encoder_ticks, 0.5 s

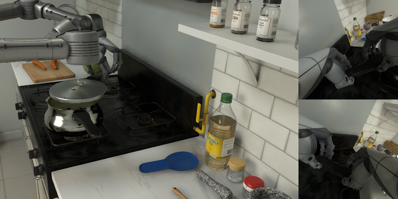R joints 86 37 -80 118 56 -106 148, 631 -30 1121, 18 17 -97, 68 -73 0, 37, tips 14 22 134, 25 74 135, 6 76 135, -11 77 131. L joints 86 49 -80 95 99 -43 19, 699 32 1122, -19 -20 -96, -69 73 -1, 29, tips 15 -27 134, 25 -70 135, 7 -74 135, -12 -71 131. Torso joints 815. Base. Camera 189 -1245 1561, 46 80 -39, 87 -48 4
3021,2469,1134,3392,2679,846,3727,37,14,22,134,25,74,135,6,76,135,-11,77,131,3025,2608,1143,3129,3169,1563,2269,29,15,-27,134,25,-70,135,7,-74,135,-12,-71,131,815,0,0,2048

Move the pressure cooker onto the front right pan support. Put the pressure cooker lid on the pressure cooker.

3052,2480,1101,3432,2727,838,3805,22,17,67,116,22,50,126,6,62,130,-11,70,129,3015,2601,1146,3145,3177,1560,2240,14,16,-39,131,24,-64,134,7,-71,134,-12,-69,131,812,0,0,2048
